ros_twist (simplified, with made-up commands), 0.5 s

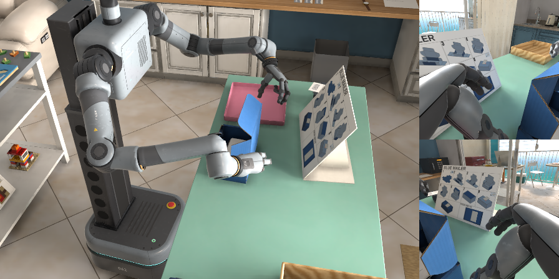R 612 -219 969, -17 62 -76, 91 39 11, 76, tips 16 0 124, 28 93 125, 6 93 125, -13 40 67. L 605 180 971, -15 -63 -76, -93 35 -11, 80, tips 17 1 124, 28 -95 125, 6 -95 124, -13 -40 66. Base. Camera 822 -1305 1985, -24 73 -64, 96 29 -2

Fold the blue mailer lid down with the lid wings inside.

right_twist: {linear: {x: -0.007, y: 0.102, z: 0.008}, angular: {x: 0.05, y: -0.12, z: 0.02}}
right_gripper: {position: 0.076}
right_thumb: {thumb_x: 0.000, thumb_y: 0.000, thumb_z: 0.000}
right_index: {index_x: 0.000, index_y: 0.000, index_z: 0.000}
right_middle: {middle_x: 0.000, middle_y: 0.000, middle_z: 0.000}
right_ring: {ring_x: 0.000, ring_y: 0.000, ring_z: 0.000}
left_twist: {linear: {x: -0.005, y: -0.097, z: 0.007}, angular: {x: -0.06, y: -0.12, z: 0.02}}
left_gripper: {position: 0.070}
left_thumb: {thumb_x: 0.000, thumb_y: -0.011, thumb_z: 0.001}
left_index: {index_x: 0.000, index_y: 0.003, index_z: 0.000}
left_middle: {middle_x: 0.000, middle_y: 0.004, middle_z: 0.000}
left_ring: {ring_x: 0.000, ring_y: 0.000, ring_z: 0.000}
cmd_vel: {linear: {x: 0.000, y: 0.000}, angular: {z: 0.000}}
